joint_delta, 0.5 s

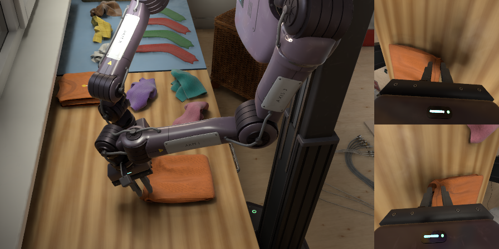R joints 65 1 -118 52 -64 14 56, 392 -38 813, -36 1 -93, -93 2 36, 22. L joints 8 -7 -7 69 -19 -99 -62, 401 103 813, -35 0 -94, 94 -2 -35, 21. Torso joints 890. Base. Camera 424 882 1717, -13 -75 -65, -99 15 3

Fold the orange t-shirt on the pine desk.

R556579516694530385595500 L438517474637490504521500 B500500500
